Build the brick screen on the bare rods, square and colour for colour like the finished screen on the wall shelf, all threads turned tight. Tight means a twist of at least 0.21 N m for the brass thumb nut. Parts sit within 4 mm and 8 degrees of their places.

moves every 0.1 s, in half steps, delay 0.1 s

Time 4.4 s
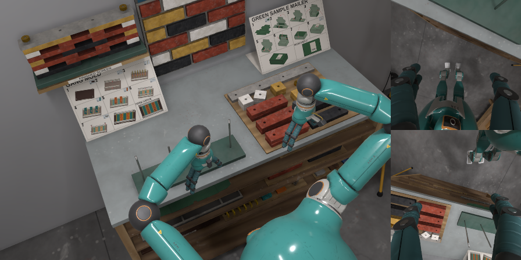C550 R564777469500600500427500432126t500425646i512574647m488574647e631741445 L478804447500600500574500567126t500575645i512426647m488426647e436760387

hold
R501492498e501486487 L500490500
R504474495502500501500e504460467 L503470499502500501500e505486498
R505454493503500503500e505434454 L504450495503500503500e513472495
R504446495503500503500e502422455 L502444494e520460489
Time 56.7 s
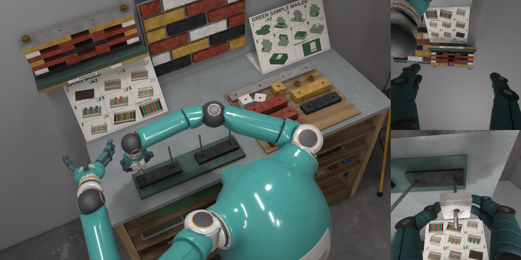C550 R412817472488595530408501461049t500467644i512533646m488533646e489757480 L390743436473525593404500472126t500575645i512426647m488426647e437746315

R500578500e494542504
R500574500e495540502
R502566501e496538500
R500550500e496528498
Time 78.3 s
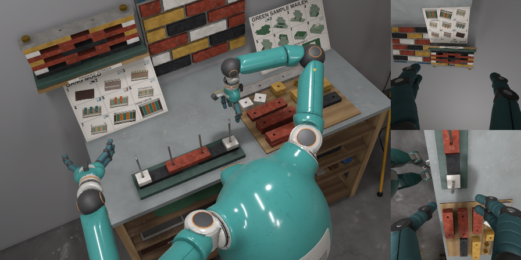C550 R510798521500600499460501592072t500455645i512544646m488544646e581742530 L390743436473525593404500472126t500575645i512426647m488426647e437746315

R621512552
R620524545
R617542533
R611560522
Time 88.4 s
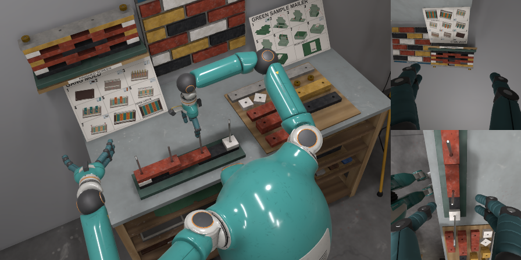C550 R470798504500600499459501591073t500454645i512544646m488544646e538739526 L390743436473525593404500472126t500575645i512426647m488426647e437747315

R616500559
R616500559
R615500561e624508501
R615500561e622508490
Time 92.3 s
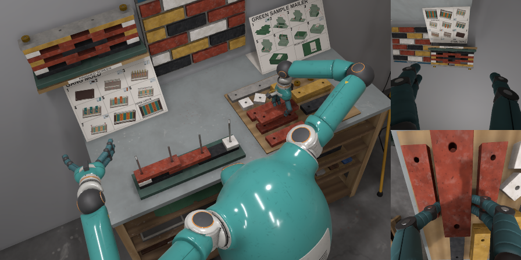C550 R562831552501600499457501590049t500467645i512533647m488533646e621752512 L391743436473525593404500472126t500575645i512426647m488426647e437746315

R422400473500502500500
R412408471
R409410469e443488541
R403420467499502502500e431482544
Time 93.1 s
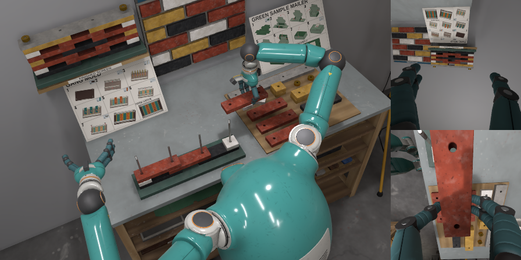C550 R523798539502600499459501591049t500467645i512533647m488533646e598746526 L391743436473525593404500472126t500575645i512426647m488426647e437746315

R387498460e396486525
R411498468
R438500478
R470498489
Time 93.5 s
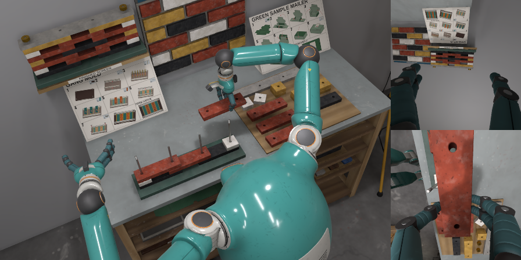C550 R501797531501600499459502591049t500467645i512533647m488533646e577744532 L390743436473525593404500472126t500575645i512426647m488426647e437747316

hold
hold
hold
R493498475
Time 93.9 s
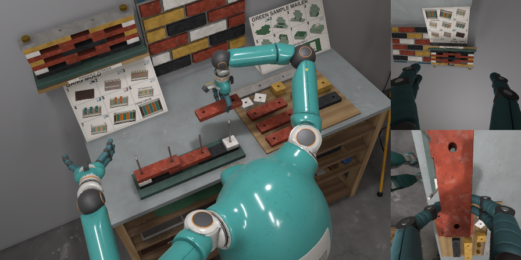C550 R499797530501600499460501591049t500467645i512533647m488533646e573743532 L391743436473525593404500472126t500575645i512426647m488426647e437747315

R485498450
R478496430
R479498423500502500500
R483502438
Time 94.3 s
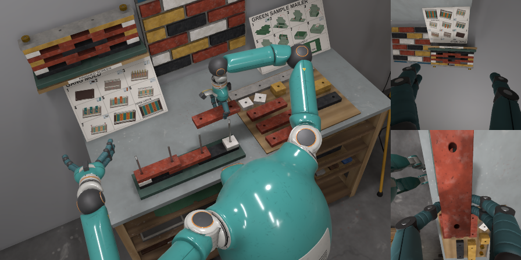C550 R495797519501600499460501591049t500467645i512533647m488533646e570742532 L390743436473525593404500472126t500575645i512426647m488426647e437747315

R489506460
R493510480
R499514493
R502518501e500502500
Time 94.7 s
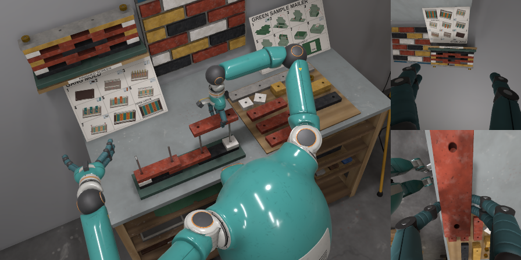C550 R493799511501600499460501592049t500467645i512533647m488533646e565741532 L390743436473525593404500472126t500575645i512426647m488426647e437747315

R502522501e502504501
R500524500e499506502
R500530500
R500542500
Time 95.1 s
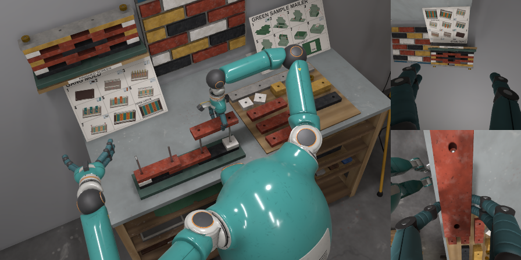C550 R494804511501600499460501592049t500467645i512533647m488533646e565742532 L390743436473525593404500472126t500575645i512426647m488426647e437746315

R500552500
R500566500
R500572500
R500576500
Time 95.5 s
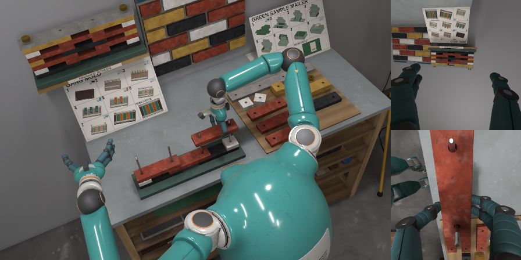C550 R494817511501600499460501592049t500467645i512533647m488533646e564747534 L390743436473525593404500472126t500575645i512426647m488426647e437747315

R500574500
R500564500e491524507
R500550500
R500532500
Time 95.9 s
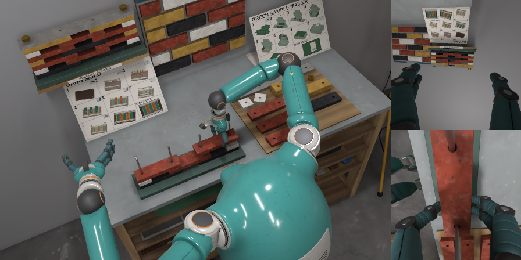C550 R494832511501600499461501592049t500467645i512533647m488533646e561754536 L390743436473525593404500472126t500575645i512426647m488426647e437747315

R502520501
hold
R501502498
hold
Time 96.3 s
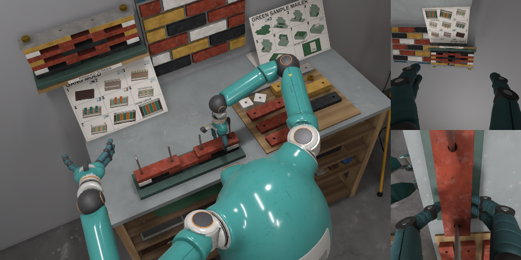C550 R494836511501600499461501592049t500467645i512533647m488533646e561757537 L390743436473525593404500472126t500575645i512426647m488426647e437747315

hold
R500500500t500527491i500478494m500478494
Rt500510498i500492499m500492499
Rt500499500i500501500m500501500
R500494500t500498500i500502500m500502500
R500472500t500497500i500503500m500503500
R500442500t500497500i500504500m500504500
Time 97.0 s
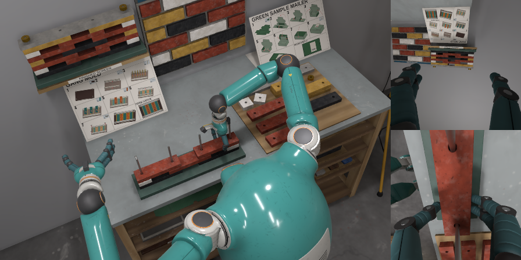C550 R494835511501600499461501592055t500464645i512535647m488535646e561757537 L390743436473525593404500472126t500575645i512426647m488426647e437747315

R500408500t500488500i500511500m500511500
R500386500t500481501i500519500m500518500e516446483
R506374502i500516500m500516500e519442480
R518378508e526452481
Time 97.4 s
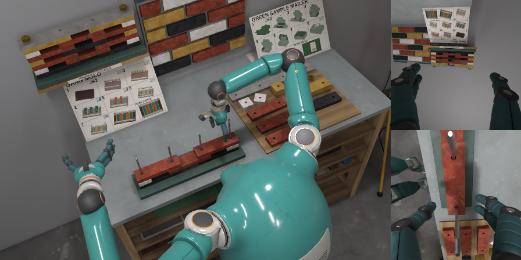C550 R494814511500600499460501592081t500450646i512549647m488548647e564748534 L390743436473524593404500472126t500575645i512426647m488426647e437747315

R554414526e563474486
R589450545e602492485
R613482557e622508481
R620496560
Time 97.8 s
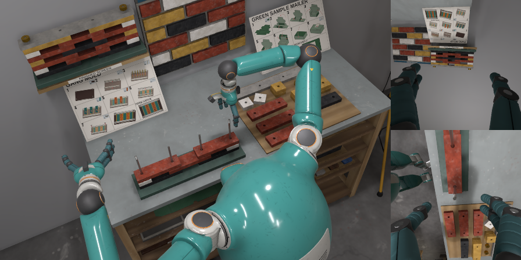C550 R507798518500600499460501592093t500444646i512555647m488555647e578742531 L390743436473525593404500472126t500575645i512426647m488426647e437746315

R619502558
R617508557
R614518558
R614528558
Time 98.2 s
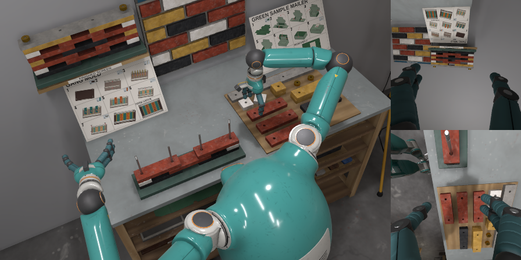C550 R533799531500600499460501592094t500444646i512555647m488555647e604746523 L390743436473525593404500472126t500575645i512426647m488426647e437747315

R613538555
R611544555
R609548556
R609548556
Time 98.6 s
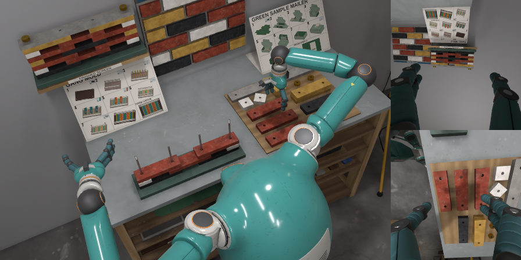C550 R557807543500600499460501592094t500444646i512555647m488555647e622750510 L390743436473525593404500472126t500575645i512426647m488426647e437747315

R609548556e536510457
R610550554e528512466
R608550553
R610548554
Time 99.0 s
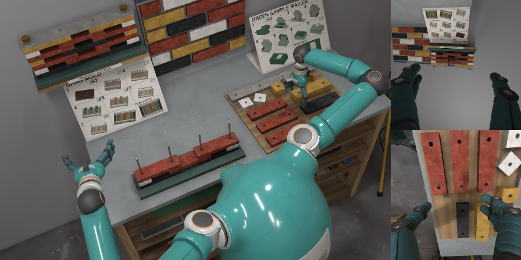C550 R581818555500600499460501592094t500444646i512555647m488555647e630752501 L390743436473525593404500472126t500575645i512426647m488426647e437747315

R610550554
R610550554
R605548554
R600544552
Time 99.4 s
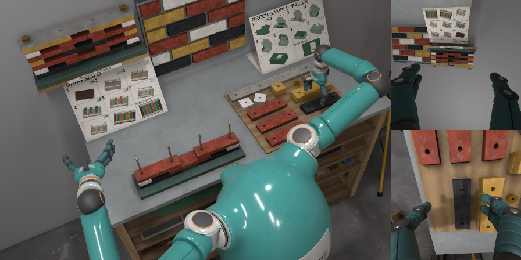C550 R604828566500600499461501592094t500444646i512555647m488555647e631752499 L390743436473525593404500472126t500575645i512426647m488426647e437747315

R579534539
R554524526
R529512515
hold
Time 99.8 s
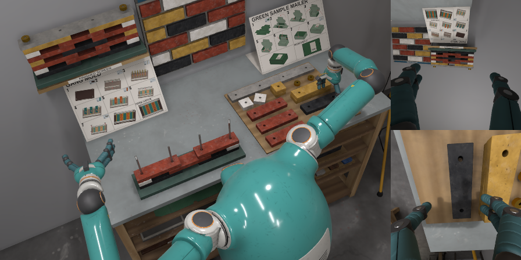C550 R620835574500600499460501592094t500444646i512555647m488555647e628753504 L390743436473525593404500472126t500575645i512426647m488426647e437747315

hold
hold
R501524498
R502548496
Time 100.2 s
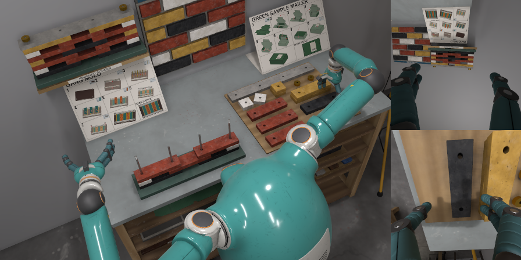C550 R620835574500600499460501592094t500444646i512555647m488555647e628753504 L390743436473525593404500472126t500575645i512426647m488426647e437747315

R500556496
R499552497
R500544500
R500532500
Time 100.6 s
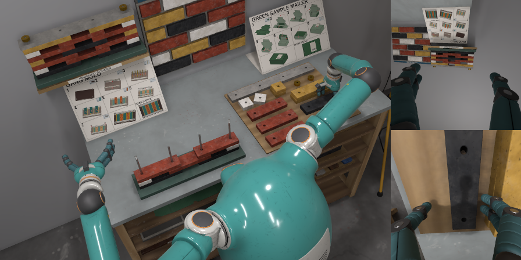C550 R620847573500600499461501592094t500444646i512555647m488555647e626754507 L390743436473525593404500472126t500575645i512426647m488426647e437747315

R500518500
R501506498
R504500491501504498500
R505498483501506498500
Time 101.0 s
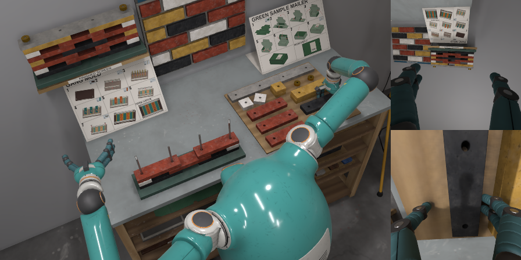C550 R620851573500600499461501592094t500444646i512555647m488555647e625755509 L390743436473525593404500472126t500575645i512426647m488426647e437747315

R502498486500504500500
R502500494
R499500502
R498500506i500499500
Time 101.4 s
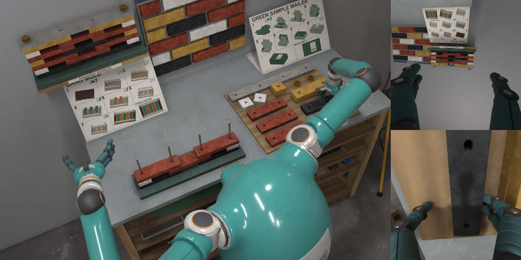C550 R621850571500600499463501593095t500444646i512556647m488556647e626754507 L390743436473525593404500472126t500575645i512426647m488426647e437747315

hold
hold
hold
R499500502t500504500i500495500m500495500
R498500506
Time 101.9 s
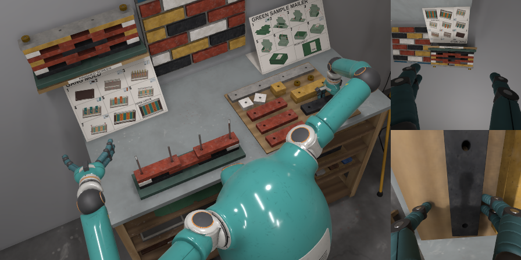C550 R621850571500600499463501593094t500444646i512555647m488555647e626754508 L390743436473525593404500472126t500575645i512426647m488426647e437747315

R497500507m500495500
R497500507500502500500t500502500i500495500m500495500
R498500506t500502500i500495500m500495500
R498500506t500502500i500495500m500495500
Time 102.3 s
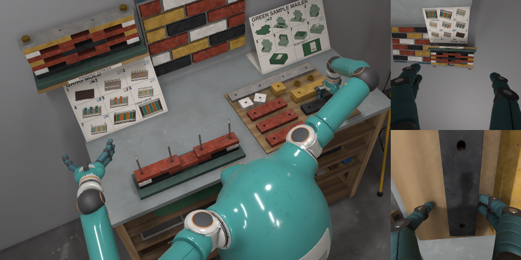C550 R620850573500600499464501593084t500448646i512549647m488549646e625754509 L390743436473525593404500472126t500575645i512426647m488426647e437747315

R498500506t500503500i500495500m500495500
R497500507t500504500i500495500m500495500
R499500508i500495500m500495500
R499500506t500504500i500495500m500495500
